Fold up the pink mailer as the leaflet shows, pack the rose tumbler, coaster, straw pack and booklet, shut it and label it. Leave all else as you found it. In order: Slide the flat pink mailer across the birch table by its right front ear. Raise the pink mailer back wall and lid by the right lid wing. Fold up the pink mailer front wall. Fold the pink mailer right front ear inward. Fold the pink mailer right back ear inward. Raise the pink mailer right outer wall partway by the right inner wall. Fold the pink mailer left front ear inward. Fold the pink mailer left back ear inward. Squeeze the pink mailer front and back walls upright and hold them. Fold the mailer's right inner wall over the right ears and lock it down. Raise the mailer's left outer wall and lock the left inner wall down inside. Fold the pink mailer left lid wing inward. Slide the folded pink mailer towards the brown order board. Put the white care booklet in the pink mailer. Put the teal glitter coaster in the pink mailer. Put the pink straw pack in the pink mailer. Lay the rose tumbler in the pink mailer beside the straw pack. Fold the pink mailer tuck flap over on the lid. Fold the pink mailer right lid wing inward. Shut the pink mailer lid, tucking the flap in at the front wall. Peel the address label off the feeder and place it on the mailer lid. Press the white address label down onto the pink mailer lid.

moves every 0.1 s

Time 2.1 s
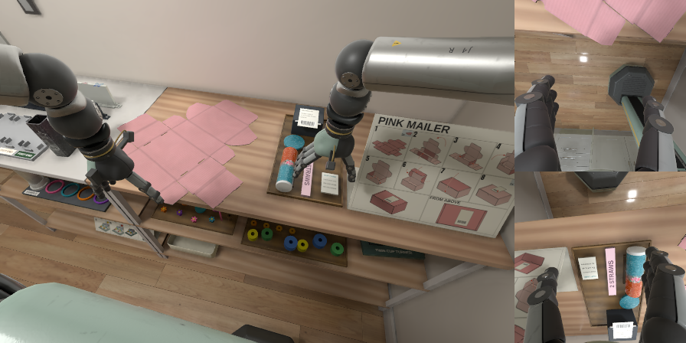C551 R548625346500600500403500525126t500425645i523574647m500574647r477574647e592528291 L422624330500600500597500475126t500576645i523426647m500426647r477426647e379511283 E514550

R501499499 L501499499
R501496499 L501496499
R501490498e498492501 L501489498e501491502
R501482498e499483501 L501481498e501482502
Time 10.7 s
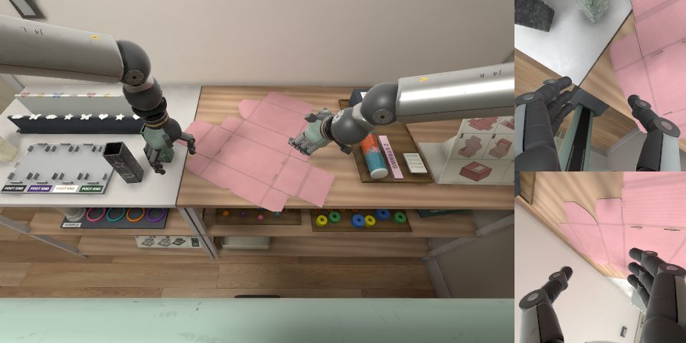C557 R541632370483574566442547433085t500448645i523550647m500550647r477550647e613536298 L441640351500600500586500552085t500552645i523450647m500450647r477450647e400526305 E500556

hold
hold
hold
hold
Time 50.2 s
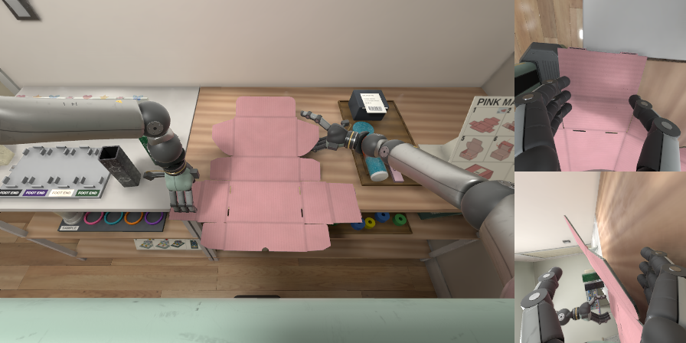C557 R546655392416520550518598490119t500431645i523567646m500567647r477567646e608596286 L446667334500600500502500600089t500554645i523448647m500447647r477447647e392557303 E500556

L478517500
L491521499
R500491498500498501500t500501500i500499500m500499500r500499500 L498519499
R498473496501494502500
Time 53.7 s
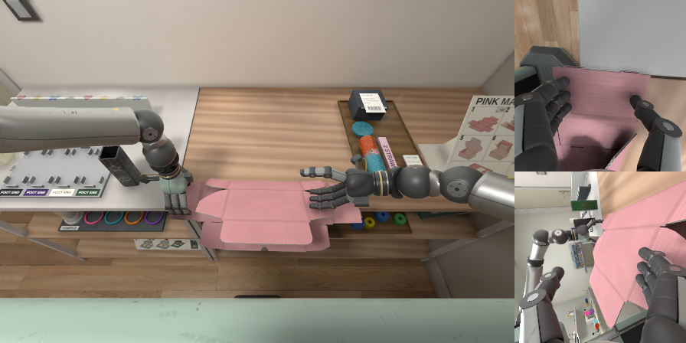C557 R537634321407534516534594494112t500434645i523564647m500564647r477564647e641570252 L442672335500600499503501600090t500555645i523447646m500447647r477447647e390560303 E500556

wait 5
Lt500503501
Li500500501
hold
Lr500501500
Lt500503500
R500494506500500502500t500503500i500498500m500497500r500499500
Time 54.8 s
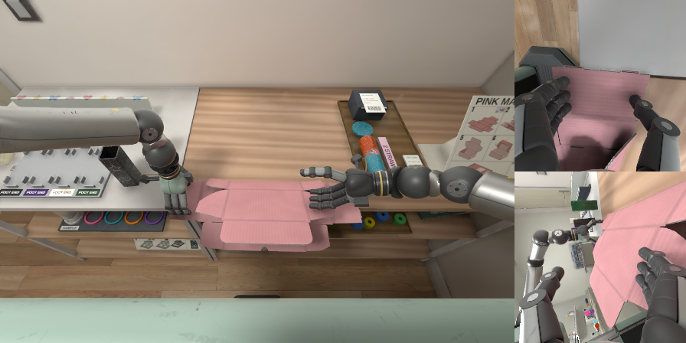C557 R537634321407534516534594494112t500434645i523564647m500564647r477564647e641570252 L442672336499600499503501600090t500555645i523447647m500447647r477447647e390560303 E500556

R503479521501499506500t500504501m500498501 Lm500503500
R506469537502498510500t500512502i500494501m500494501r500494501
R508470546502497513500t500523502i500489502m500489502r500488502 Lt500503499
R508477550502497515500t500523501i500489502m500488501r500488502
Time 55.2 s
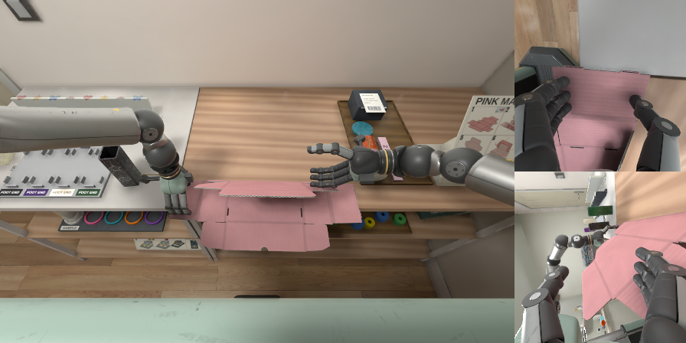C557 R540623335403521514520598497095t500445647i523558648m500558648r477558648e639572258 L442672336499600499503501600090t500555645i523447647m500447646r477447646e390560303 E500556

R508486553502497515500t500530498i500484501m500484501r500484501
R508495554501497513500t500518498i500489500m500490500r500490500
R506504555501498508500t500515496i500490499m500490499r500490499
R507511553t500479499i500507498m500507498r500507498
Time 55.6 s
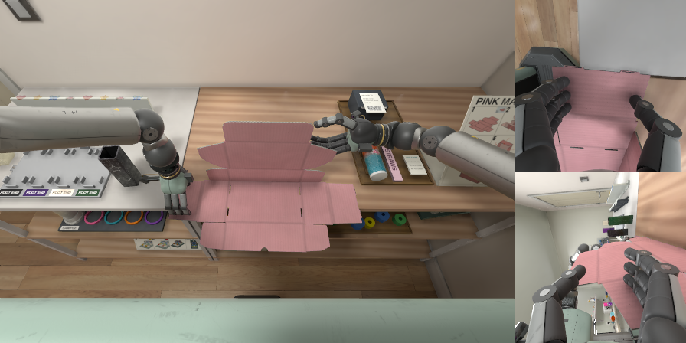C557 R544620358400502509502600500056t500470646i523543648m500543648r477543648e627581275 L442672335499600499503501600090t500555645i523447647m500447646r477447646e390560303 E500556

R512517549500505498500
R522521541499509496500t500492500i500495499m500495499r500495499
R536520529499509496500t500500499i500494500m500494500r500494500
R542512511499506493500t500505499i500498500m500498500r500499500 L500504499t500506501i500498501m500499501r500499501
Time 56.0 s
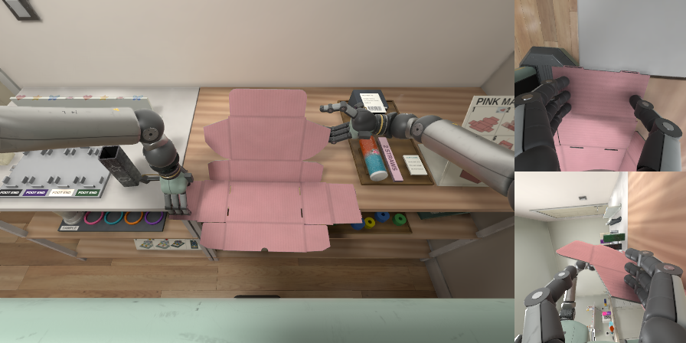C557 R555628376402505518505600499070t500455646i523543647m500543647r477543647e618583286 L442672335499600499503501600090t500555645i523447647m500447646r477447646e390560302 E500556

R534502484498503485500t500499500i500500499m500500499r500500499 L500492499t500511500i500493500m500495501r500494501
R523496461496502478500t500499500m500500499e543460466 L503481499501502499500t500514500i500488500m500490501r500489501
R517497445496502477500i500499500m500499500r500498500 L520480499502516499500i500488500m500488500r500489500
R513502439496502479500 L539488498501530499500t500508500i500490499m500488499r500490499
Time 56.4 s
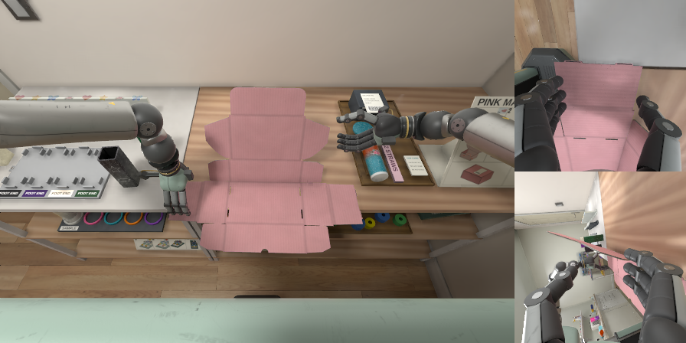C557 R567629362408533521532594493070t500456645i523543646m500543646r477543646e634569270 L446667334500600500513500599112t500567645i523436647m500438648r477436648e391557302 E500556

R505511441496504485500 L550496501500538500500t500505500i500494499r500493499e540495526
R498517445497506492500 L554500504500541500500e547495527
R494519446498507495500 L553502504501541500500i500498500
R493518444498508495500 L554501503501542500500
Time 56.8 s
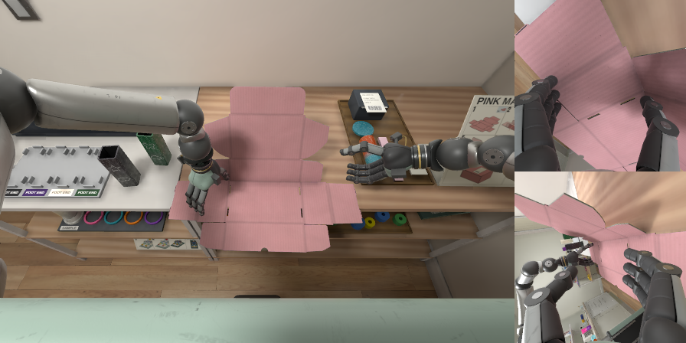C557 R567636337417548527546587485070t500456645i523543647m500543647r477543647e643562249 L468666336500600500567500574124t500572645i523430646m500430647r477430647e409555313 E500556

R492517444499507495500 L552499502501542500500
R489519444498507496500 L552500501500542499500
R483520447498508496500 L552501502500542499500
R476520452499508496500 L548501502501539500500
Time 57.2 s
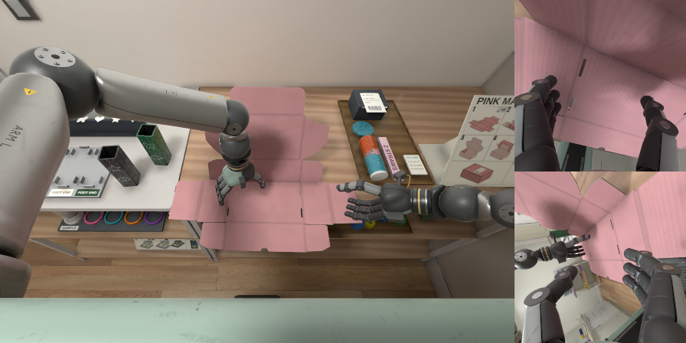C557 R562644314424555535550584476070t500456645i523543647m500543647r477543647e645556235 L492666337500600500598500518125t500573645i523429646m500430647r477430647e432554319 E500556

R468520457499508497500 L529500501501524500500
R461521461499509499500 L510500500
R454519468500508500500
R449519472500508500500
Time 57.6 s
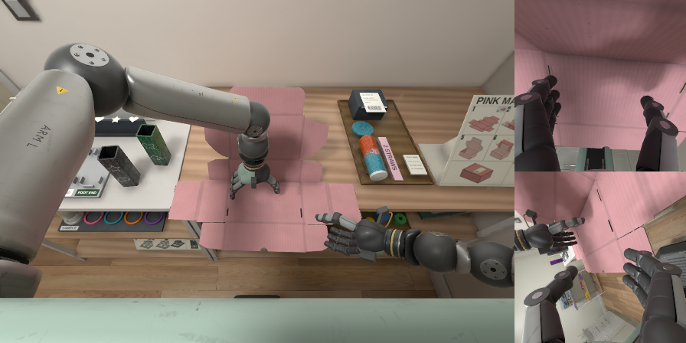C557 R545653298430557544548582469070t500456645i523543647m500543647r477543647e645562236 L499667337500600500600500497125t500573645i523429646m500430647r477430647e440553319 E500556

R449519474500508499500e487545528
R451519474500508499500e481553526
R451519474501508500500e473563521
R453518475501508500500e468565513
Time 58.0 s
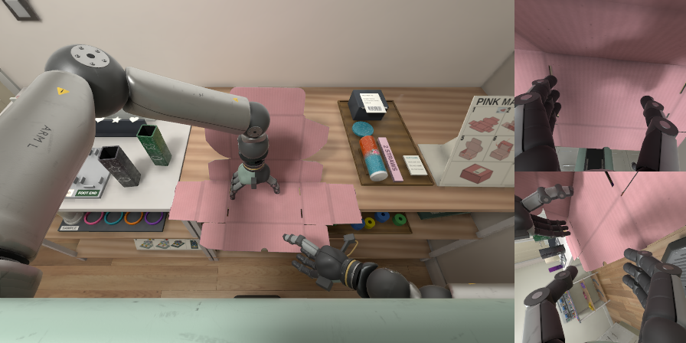C557 R524662287436557551544582464070t500456645i523543647m500543647r477543647e637585246 L500667337500600500600500497125t500573645i523429646m500430647r477430647e440554319 E500556

R470510484500506500500
hold
R499500500
hold
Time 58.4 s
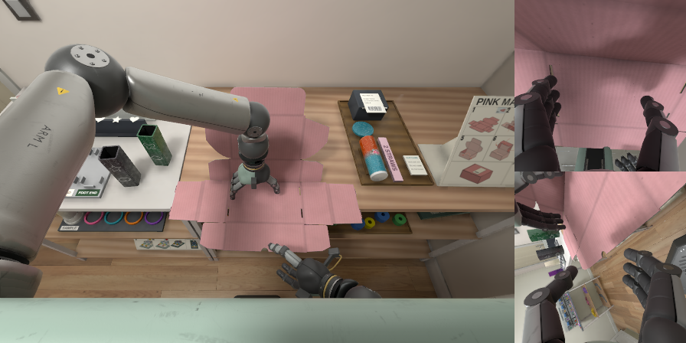C557 R517665284439557555542582461070t500456645i523543647m500543647r477543647e631596248 L500667337500600500600500497125t500573645i523429646m500430647r477430647e441554319 E500556

hold
R499499499
R498506501 L499502498
R497518504 L500506496
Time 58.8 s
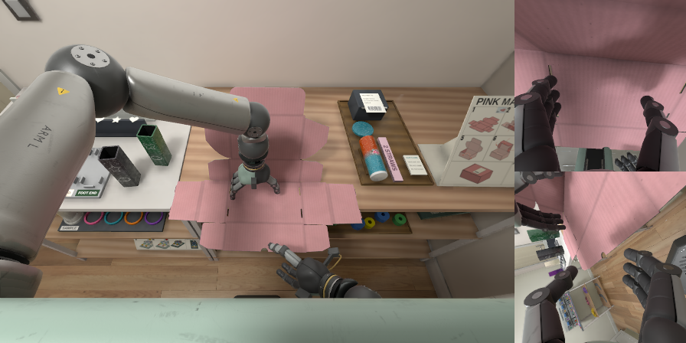C557 R517666284439557555542582461070t500456645i523543647m500543647r477543647e631597248 L500668337500600500600500497125t500573645i523429646m500430647r477430647e440554319 E500556

R496524510 L501510496
R496523516 L500512497
R496515522 L499513499
R496506525 L499512500
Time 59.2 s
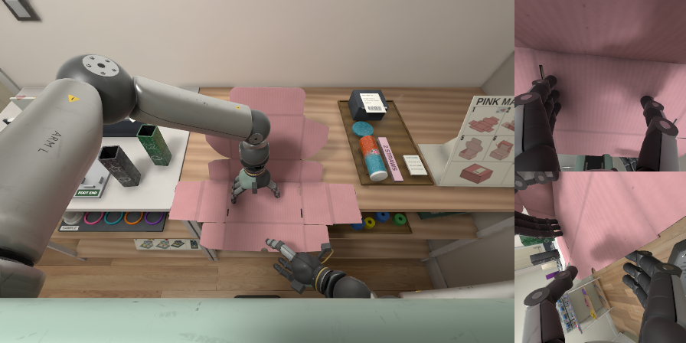C557 R515675291439557555542582462070t500456645i523543647m500543647r477543647e627600252 L500673336500600500600500497125t500573645i523429646m500430646r477429646e442557319 E500556

R498493519t500501500i500499500m500499500r500499500 L499509499
R499479507t500505500i500497500m500497500r500497500
R499471499t500502500i500499500 Li500502501
R500468500500500499500t500505499i500497500 Lr500502501
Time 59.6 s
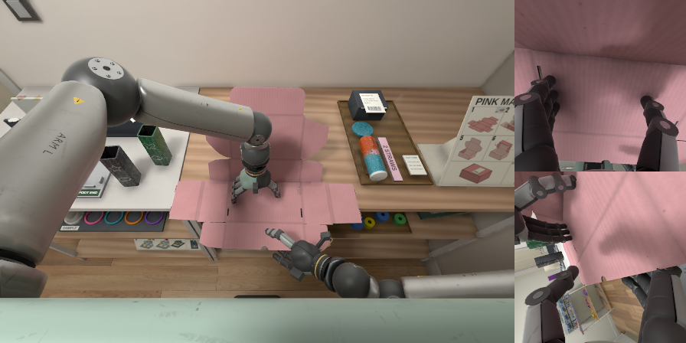C557 R515669296439557555542582461065t500458645i523543647m500541647r477541647e629597254 L500673337499600500600501497126t500573645i523428646m500429646r477428646e443558320 E500556

R500468505499500498500t500511498i500493499m500495499r500495499e509483506 Lm500502501
R501469511499500498500t500520496i500488499m500490499r500491499 Lt500499501i500503501
R502471516499500498500t500518496i500488499r500491499 Lr500503501
R504474521499500498500t500513497i500487498m500493499r500493499 Li500503501
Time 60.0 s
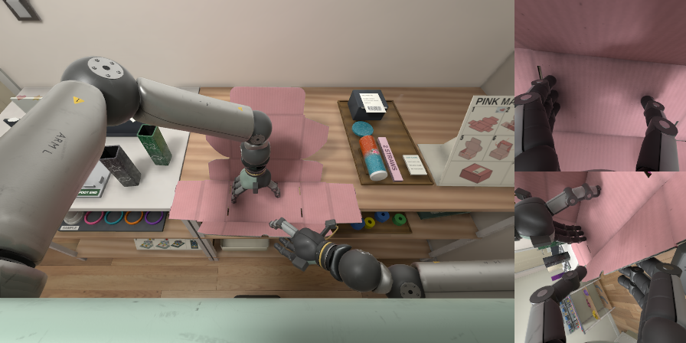C557 R516656300440559554544581460042t500473642i523543647m500533646r477533646e633589257 L501673337499600500600501498126t500573645i523428646m500429646r477429646e443558320 E500556

R505480525499500498500t500492503i500490500m500500501r500500501 Li500503501m500502501
R505486529499499498500i500489500
R505493532498499497500t500491503i500489500m500500501r500500501 Lt500498501m500502502r500503502
R505500533498500496500i500488499 Li500504502
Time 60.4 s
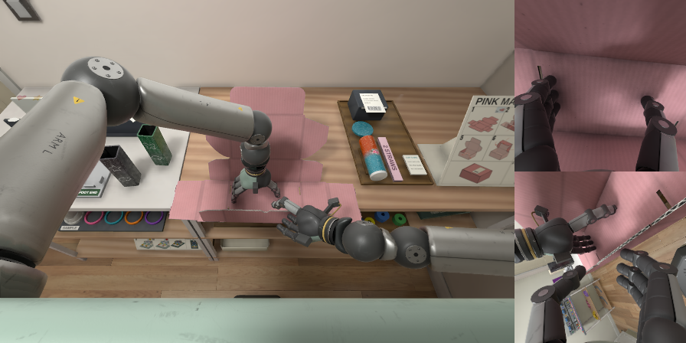C557 R518650311441562552546578458047t500468645i523537647m500533647r477533647e634582262 L500673337499600501600501498126t500573645i523429646m500429646r477429646e443558320 E500556

R505507532498500497500t500501500i500497500m500497500r500497500 Lt500498501
R506513530498500497500i500497500m500497500r500497500 Lm500503501r500504501
R505513523t500501500i500499500m500499500r500499500 Li500502501m500501501r500502501
R502508511t500504500i500498500m500498500r500498500 Lt500495502m500502501
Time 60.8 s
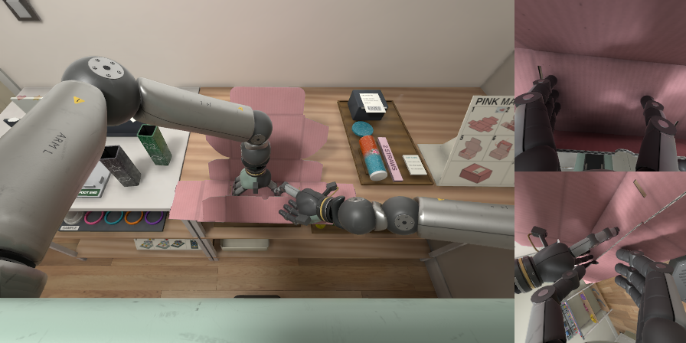C557 R521654322443566550548575456044t500468645i523531646m500530647r477530647e632581267 L501673337499600501600501498126t500573645i523429647m500429647r477429647e443558320 E500556

Rt500506499i500497500r500498500 Lt500492502i500504501m500503501r500504501
Rt500501500i500498501m500499500r500499500 Lt500490503i500505501m500505501
Rt500499500 L497509498t500490503r500505502
L497509498500501499500r500505502
Rt500498500 Lt500491503m500504502
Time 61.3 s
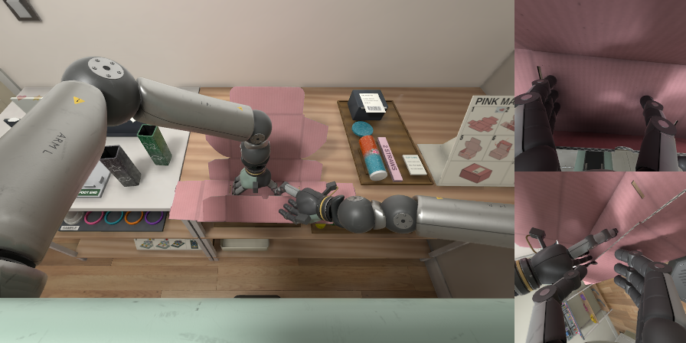C557 R521654323444566550548575455041t500470645i523530647m500529647r477529647e632581268 L500673337499600500600501497126t500572645i523429646m500429647r477429647e443558320 E500556

R501502504501500499500 Lt500492502m500504501r500504501
Ri500498500 Lt500493502i500504501m500503501
hold
Lt500494502r500503501
Lt500495501i500503501
Lt500496501m500502501
Lr500502501
Lt500497502i500502501
Lt500497501
Ri500498501 Lt500498501m500501500
Lt500497501m500502501
hold
Ri500498500
R500501505
hold
Lt500496502i500503501
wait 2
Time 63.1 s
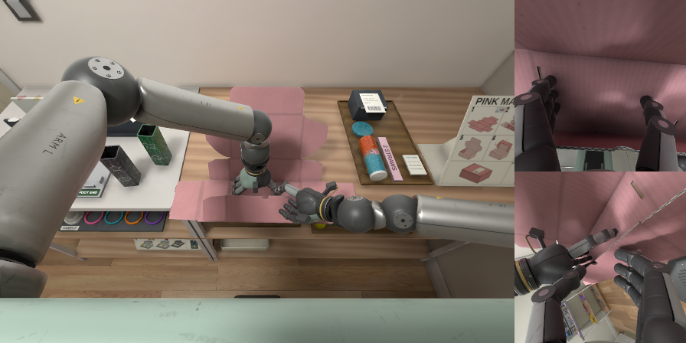C557 R521654323444566550549575455042t500469645i523530647m500529647r477529647e632581268 L500673337499600500600501497126t500572645i523429646m500429647r477429647e443558320 E500556

R496492487502500501500t500497500i500500499m500503500r500503500e503498495 Lt500495501m500503501r500503501
R492485469504500503500t500498500i500499499m500502500r500502500e507500486 Lt500494501i500504501r500504501
R491492457504499503500t500495500i500504500m500505500r500505500 Lt500493502m500504501
R494503456503499503500t500499500i500503500m500501500r500502500 Lt500494502
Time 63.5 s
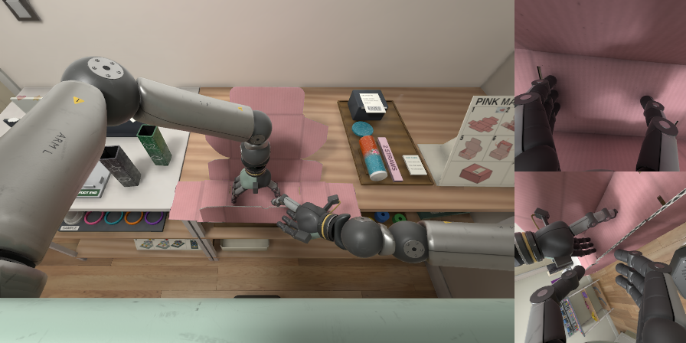C557 R518650309442562552546578459048t500467645i523530646m500532647r477532647e634582262 L500673337499600500600501497126t500572645i523429646m500428646r477428646e443558320 E500556

R500514462502500503500t500496500i500506500m500504500r500504500 Lt500495502i500503501m500503501r500503501
R506522468502500500500t500498500i500503500m500501500r500501500 Lt500496501i500502501m500502501
R518521477501497489500t500495500i500505500m500505500r500504500 Lt500497501r500502501
R529516484499494478500t500493500i500507500m500507500r500507500
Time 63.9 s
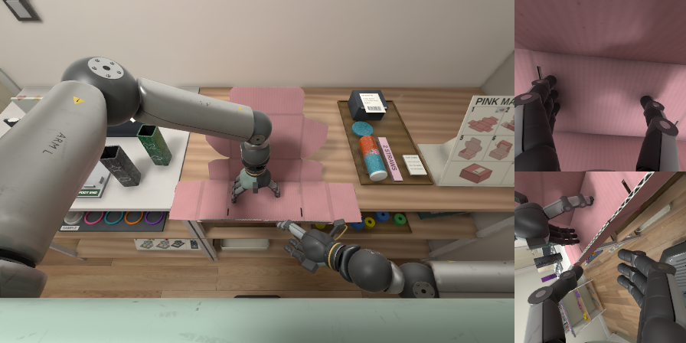C557 R524659297446567552555574461054t500463645i523535646m500535647r477535647e635586254 L500673337499600501600501497126t500572645i523429646m500428646r477428646e443558320 E500556

R534512488498493473500t500490500i500510500m500510500r500510500 Lt500498501i500502501m500501501
R534512488497493471500t500488500i500511500m500511500r500512500
R534513488497493471500t500488500i500511500m500511500r500511500 Li500501500m500501500r500501500
R532512489498494473500 Lr500502500
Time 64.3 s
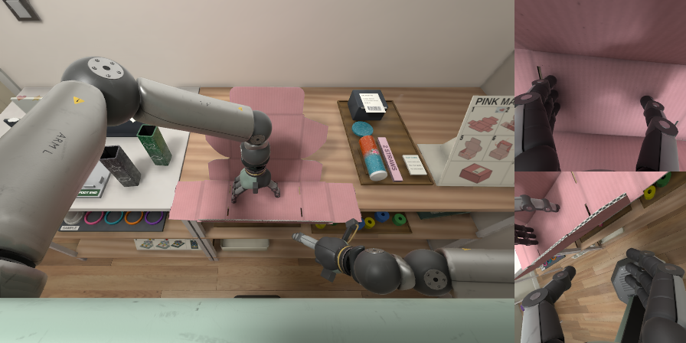C557 R540665291474586544584543467079t500451645i523548647m500548647r477548647e637580255 L500673337499600501600501497126t500572645i523429646m500428646r477428646e443558320 E500556

R523509492499496480500e495498517 Lt500497501i500502500m500502500
R513505495499497488500e494498517 Lt500498501i500502501r500502501
R508504497499498492500e494500515
R508503497499499493500 Li500501501
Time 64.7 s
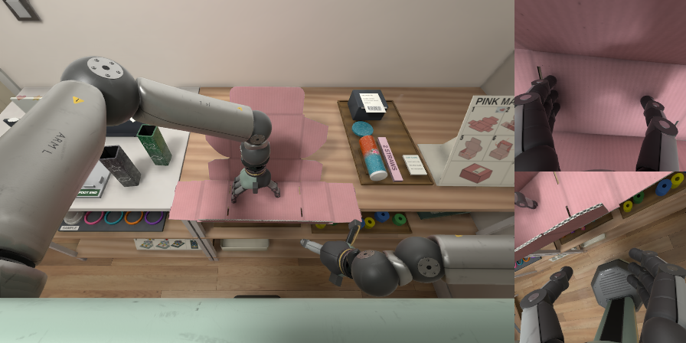C557 R546667289488590542592527470084t500448645i523550646m500550647r477550647e635579260 L500673337499600501600501497126t500573645i523429646m500428646r477428646e443558320 E500556

R507504496499499493500
R508504496499498493500e488505518 Lm500501501
R508505494498498492500e482512526
R509504496499499492500e477519527
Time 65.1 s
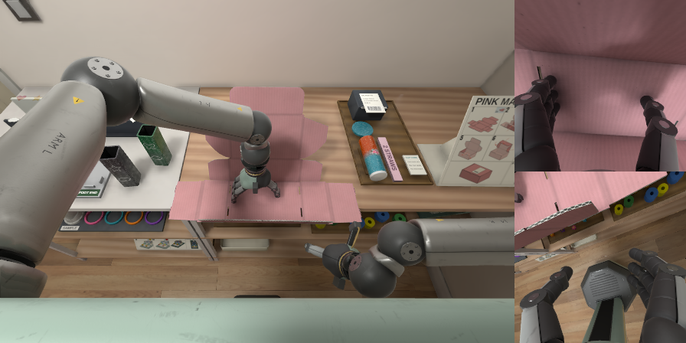C557 R549668287496591541595517472084t500448645i523550646m500550647r477550647e630583268 L500673337499600501600501497126t500572645i523429646m500428646r477428646e442558320 E500556

R512503501500499494500e492508508 Lt500499500
R517503505e516488480
R521503504500500498500e526478466 Lt500498501
R520501505500500498500e522479471 Lt500498501
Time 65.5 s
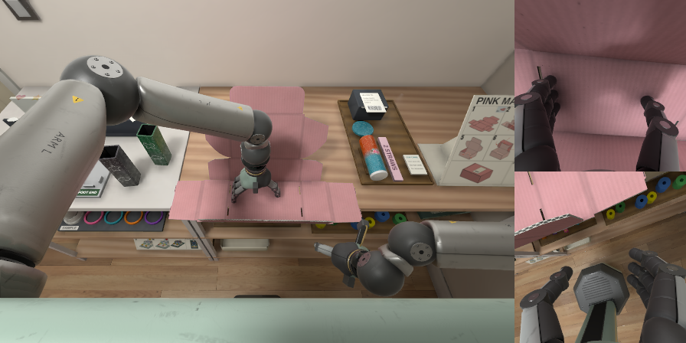C557 R558669289500591541595512473084t500448645i523550646m500550647r477550647e634580264 L500673337499600501600501497126t500572645i523429646m500428646r477428646e443558320 E500556

R519500506e516481476
R512499505e511486484
R504499502
hold
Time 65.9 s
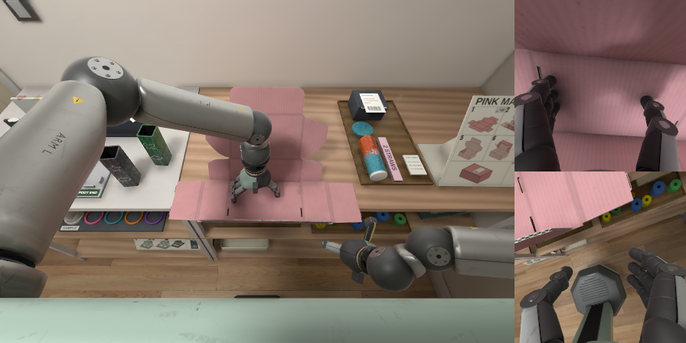C557 R562669290501591541596511473084t500448645i523550646m500550647r477550647e638575257 L500673337499600501600501497126t500572645i523429646m500428646r477428646e443558320 E500556

hold
R499499501
R499499508500499499500
R499499517
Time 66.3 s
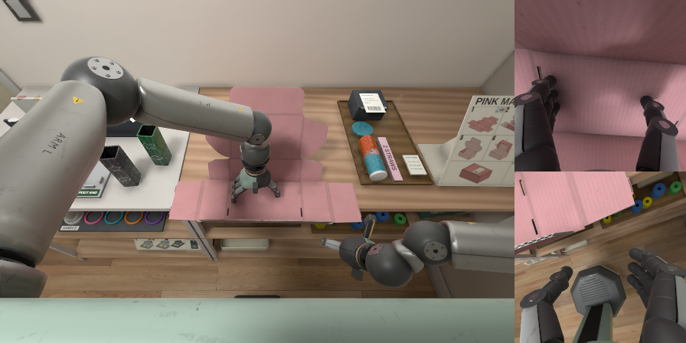C557 R562669293501591541596511474084t500448645i523550646m500550647r477550647e638575258 L500673337499600501600501497126t500572645i523429646m500428646r477428646e442558320 E500556

R504500525500498500500
R508499530499497501500
R506497530498496500500
R501495530498496500500
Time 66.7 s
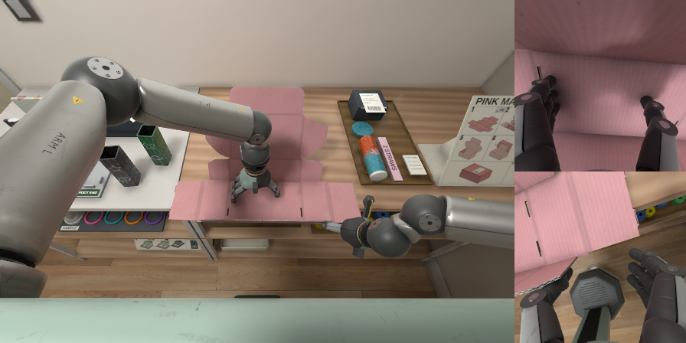C557 R565668306498592539597511478084t500448645i523550646m500550647r477550647e637573262 L500673337499600501600501497126t500572645i523429646m500428646r477428646e442558320 E500556

R495494529497495499500
R491494527497494498500
R486493527496492498500
R481494525494490498500
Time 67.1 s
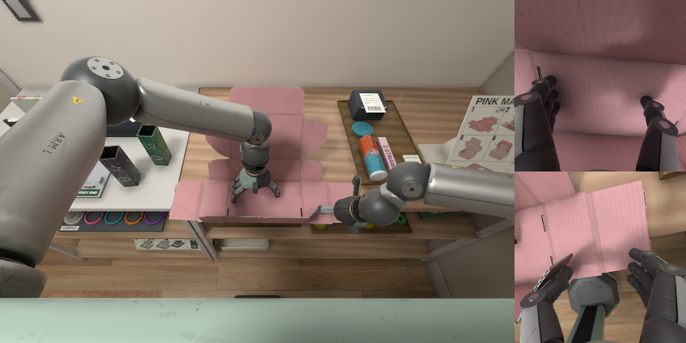C557 R561666317496594533599508489084t500448645i523550646m500550647r477550647e632572271 L500673337499600501600501497126t500572645i523429646m500428646r477428646e442558320 E500556

R475495520491491498500
R471496514489493498500e469499541
R467498505486496497500t500499500e463496545
R466500495484498496500e458492545
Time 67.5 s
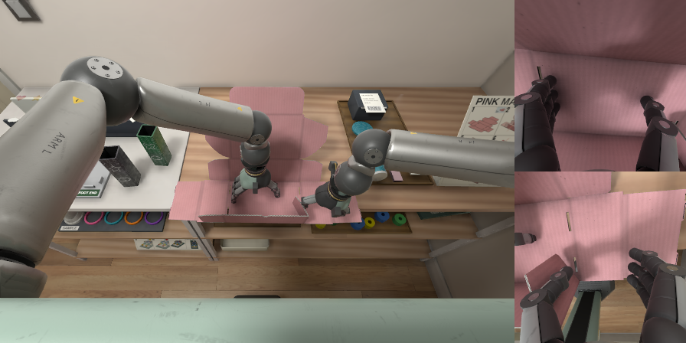C557 R548665321496599515600504497084t500448645i523550646m500550647r477550647e620572289 L500673337499600501600501497126t500572645i523429646m500428646r477428646e442558319 E500556

R468502485490499496500e461489537
R473504479496500497500e468489527
R485503484t500498500e483493514
R494501494
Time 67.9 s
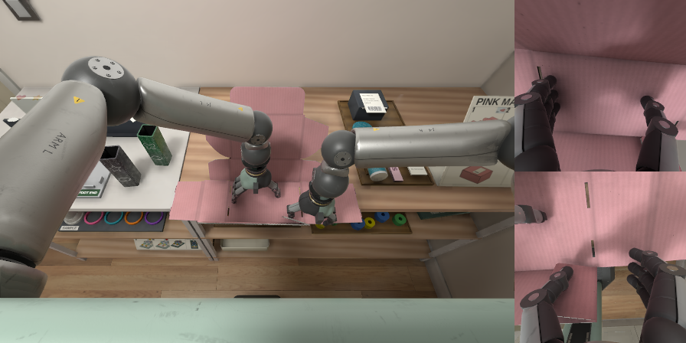C557 R540666315500600509600501497084t500448645i523550646m500550647r477550647e608568301 L501673337499600501600501497126t500573645i523429646m500428646r477428646e443558319 E500556

R499500499500500500500
Rt500498500
R499500500
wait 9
Rt500500499
hold
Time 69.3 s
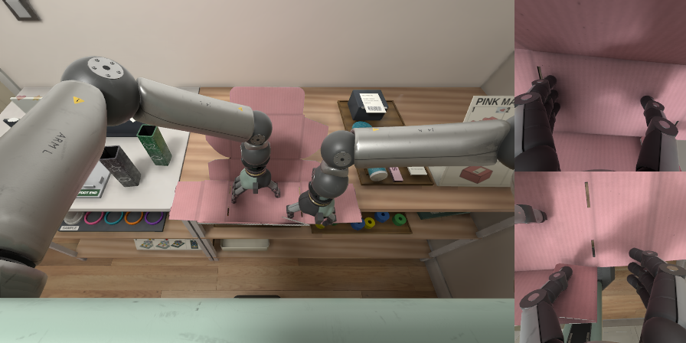C557 R540667315499600509600501497085t500447645i523550646m500550647r477550647e607568301 L501673337499600501600501497126t500573645i523429646m500428646r477428646e443558319 E500556

hold
hold
hold
R512494510503500499500t500500501
R526488519505501500500
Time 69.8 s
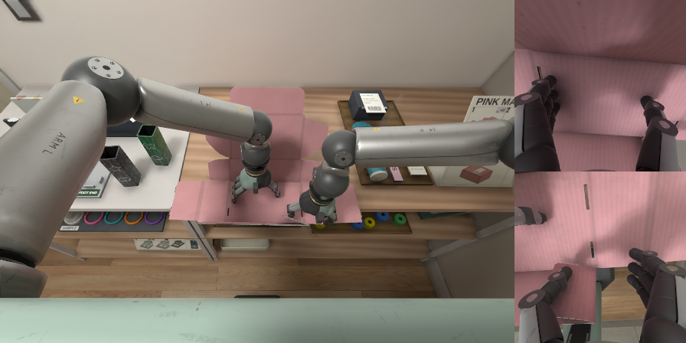C557 R542666317500599510600500497085t500447644i523550646m500550647r477550647e609567300 L501673337499600501600501497126t500573645i523429646m500428646r477428646e443558319 E500556

R537489515507505504500
R543493509508509507500
R542497519502512507500
R538501535495514507500
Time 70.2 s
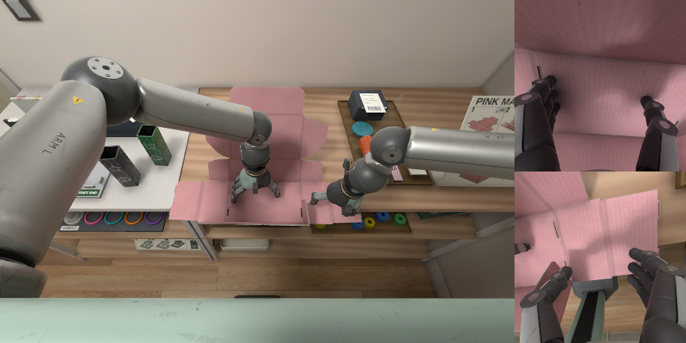C557 R559662324494598518598509485085t500447645i523550646m500550647r477550647e626563285 L500673337499600501600501497126t500573645i523429646m500428646r477428646e442558320 E500556

R534503544492515507500
R530504547491515506500
R521506550490516507500e483500520
R506507550490516507500
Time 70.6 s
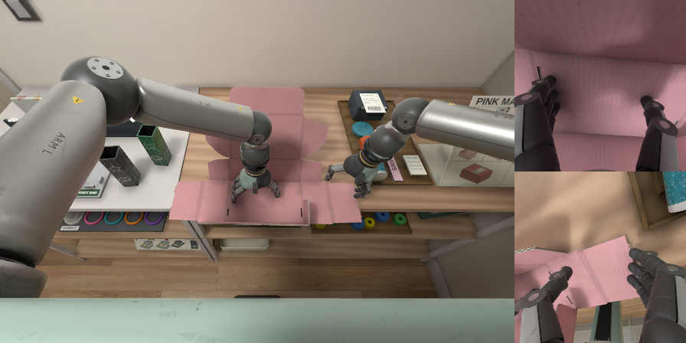C557 R573665344486599507591515461085t500447645i523550646m500550647r477550647e624563287 L500673337499600501600501497126t500573645i523429646m500428646r477428646e442558319 E500556

R485505540492513505500
R468503523496508503500
R476500497501503500500
R493499476506498497500
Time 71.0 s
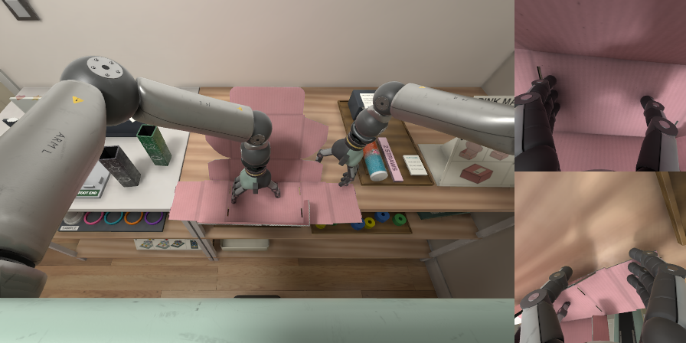C557 R565666354481598502584517449085t500447645i523550646m500550647r477550647e615565295 L501673336499600500600501497126t500573645i523429646m500428646r477428646e443557319 E500556

R500498468509495496500
R496497469510494495500
R490498473512492494500t500501500
R485499478515490494500
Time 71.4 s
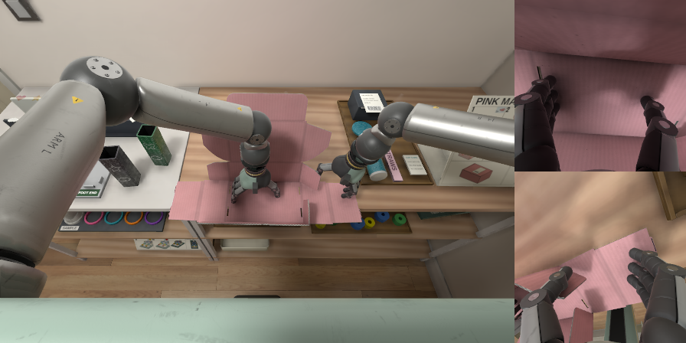C557 R563665342488598516590518459085t500447645i523550646m500550647r477550647e623565287 L500673337499600501600501497126t500573645i523429646m500428646r477428646e442558319 E500556

R481499482516489494500
R478498488515488493500
R475498495514487491500
R473498502512486489500
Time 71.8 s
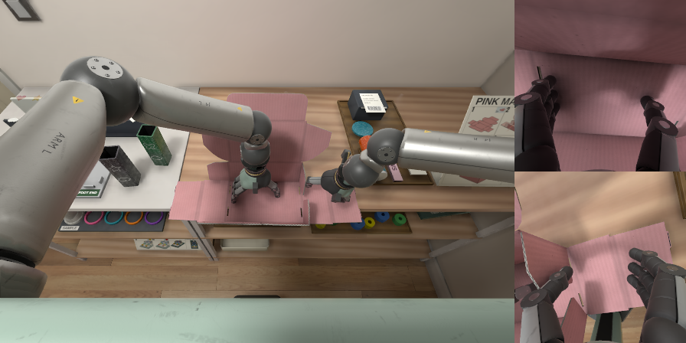C557 R554665337494593536597514480084t500448645i523550646m500550647r477550647e623567287 L500673337499600501600501497126t500573645i523429646m500428646r477428646e442558319 E500556

R474500508509487488500
R474501513507488489500
R474503518502493493500t500499499e468502526
R477506520498498497500t500498499e470501522
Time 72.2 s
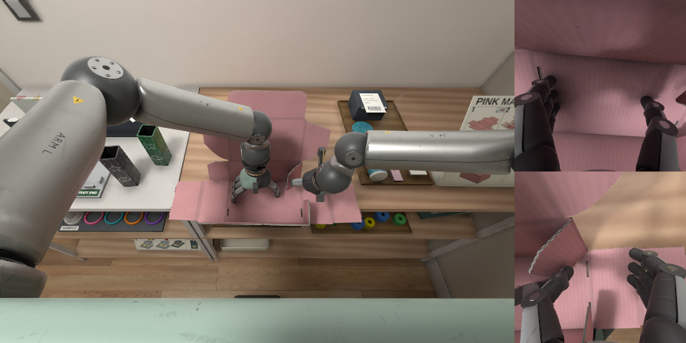C557 R544665343501590544600501497083t500450645i523550646m500550647r477550647e611569298 L500673337499600501600501497126t500573645i523429646m500428646r477428646e443558319 E500556

R485505514497500500500
Rt500497500
R500500500500500500500
R500499499
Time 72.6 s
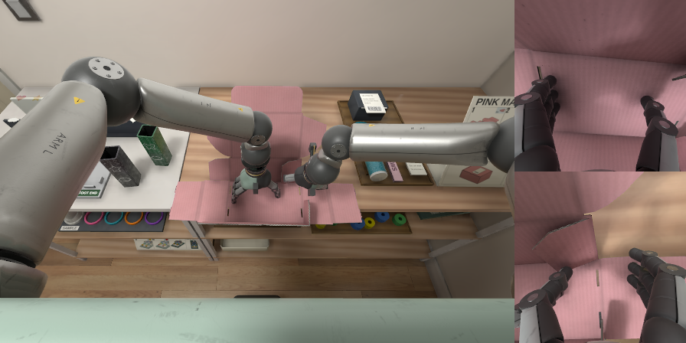C557 R540667346501591542600501497085t500448645i523550646m500550647r477550647e606570301 L501673337499600501600501497126t500573645i523429646m500428646r477428646e443558319 E500556

hold
hold
hold
hold
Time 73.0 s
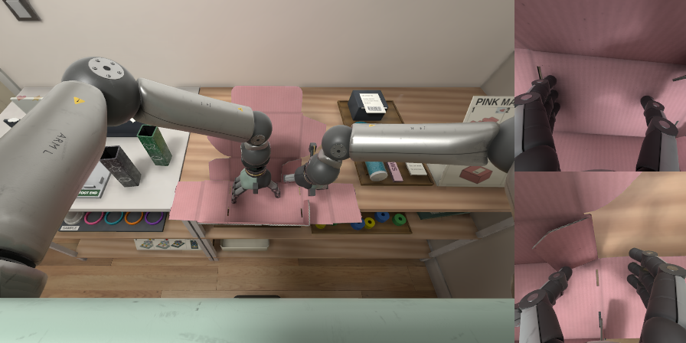C557 R540667346501591542600501497085t500447645i523550646m500550647r477550647e606570301 L501673337499600501600501497126t500573645i523429646m500428646r477428646e443558319 E500556

hold
hold
hold
Rt500500501
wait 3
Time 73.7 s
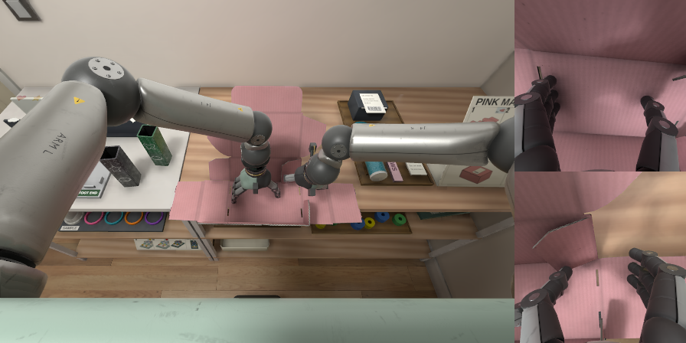C557 R540667346501591542600501497085t500447645i523550646m500550647r477550647e606570301 L501673337499600501600501497126t500573645i523429646m500428646r477428646e443558319 E500556

hold
Rt500501500
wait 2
R502499498500501500500t500501499
R514496488501503504500
R527493478502506508500
